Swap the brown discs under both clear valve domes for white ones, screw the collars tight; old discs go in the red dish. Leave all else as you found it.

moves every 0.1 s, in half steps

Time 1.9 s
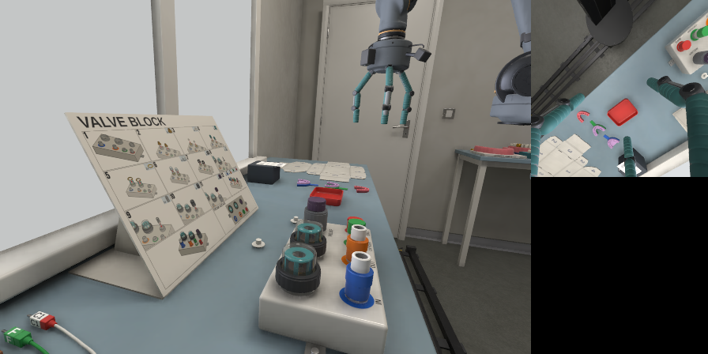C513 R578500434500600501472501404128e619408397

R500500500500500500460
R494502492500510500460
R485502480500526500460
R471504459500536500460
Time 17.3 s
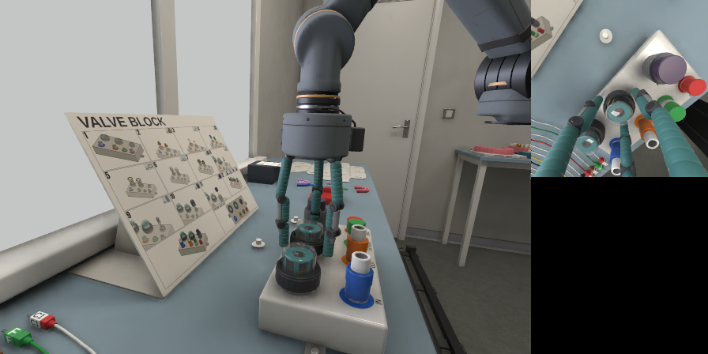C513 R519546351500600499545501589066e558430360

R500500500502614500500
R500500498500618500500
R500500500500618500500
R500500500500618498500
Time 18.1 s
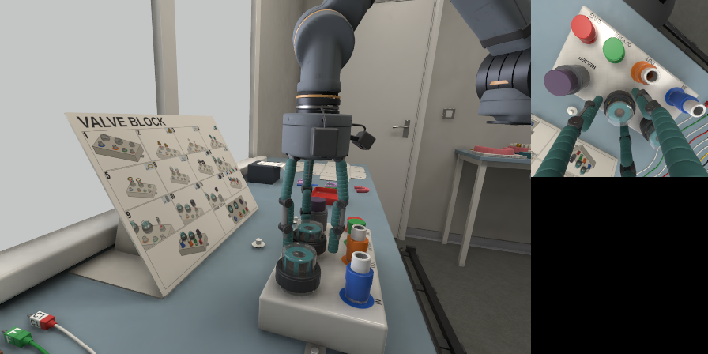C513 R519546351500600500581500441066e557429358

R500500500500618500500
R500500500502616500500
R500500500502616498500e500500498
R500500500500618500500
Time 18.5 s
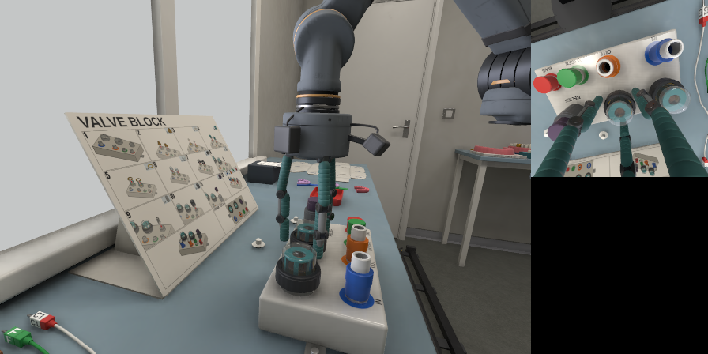C513 R519546351500600500508500400066e557428357

R500500502500618500500
R500500500500618500500
R500500498502618500500
R500500498502618500500
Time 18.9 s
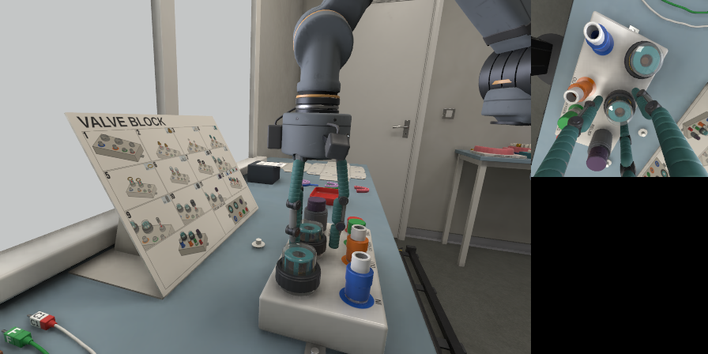C513 R519546352500600500428500431066e556427356

R500500500502616500500
R500500500500618500500
R500500500500618500500
R500500500502608500500
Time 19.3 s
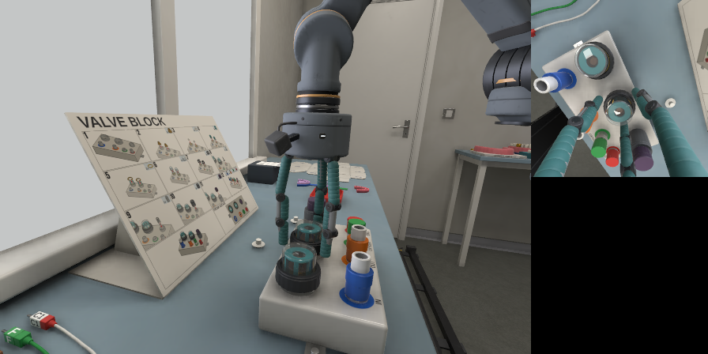C513 R519546352500600499401500511066e556427355

R500500500502568498500
R500500500500526500500
R500500500500504500500
hold
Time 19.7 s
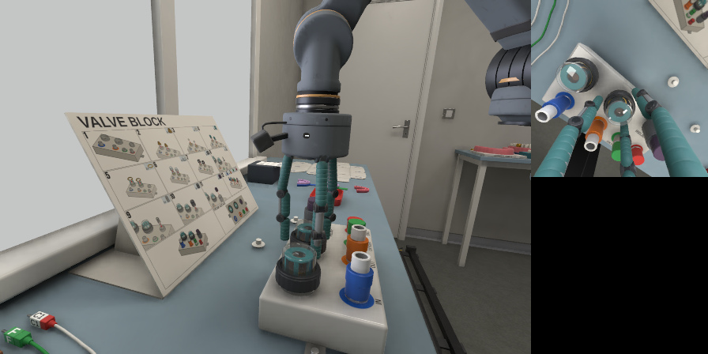C513 R519546352500600500409500541066e555426354

hold
R500500500500498500482
R500500500
hold
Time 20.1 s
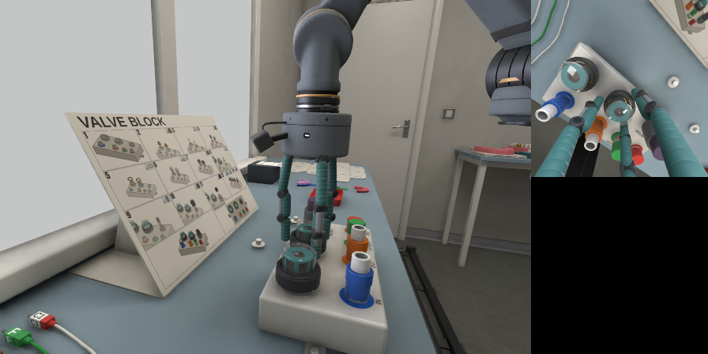C513 R519546351500600500408500540061e555427354

R500500500500492500500
R500500500500454500500
R500500500500414500500
R500500500500396500500
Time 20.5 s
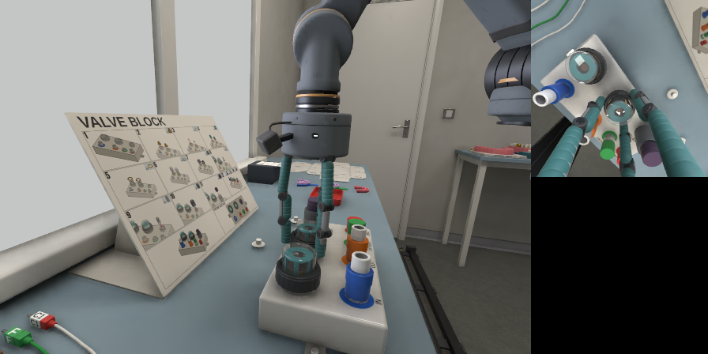C513 R519546351500600500400500508057e555427354

R500500500498392500500
R500500500498392500500
R500500500498392500500
R500500500498392500500
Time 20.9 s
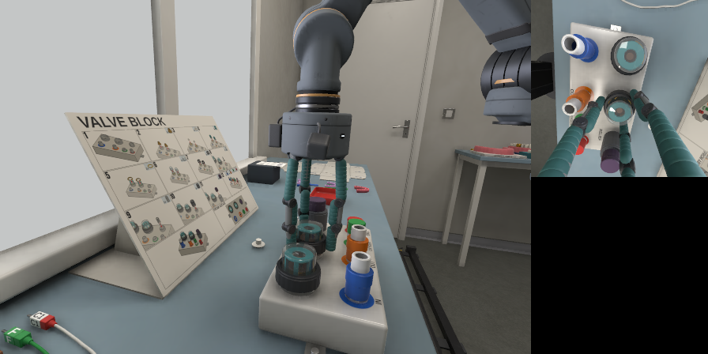C513 R519546351500600500425500434057e556427355

R500500500498392500500
R500500500498394500500
R500500500498394500500
R500500500498392500500
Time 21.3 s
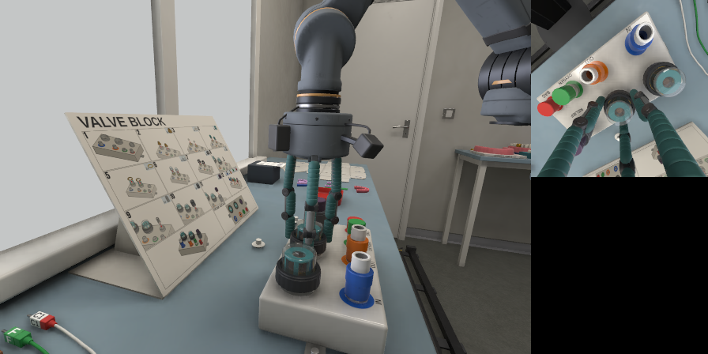C513 R519546351499600501494501400057e557428357

R500500500498392498500
R500500500498392498500
R500500500498392498500
R500500500498392498500
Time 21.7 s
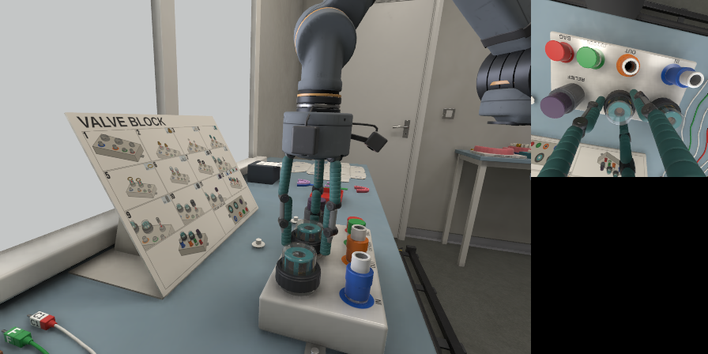C513 R519546351499600501567501426057e557428358

R500500500498392498500
R500502500498392498500
R500502500498392498500
R500502500498392498500
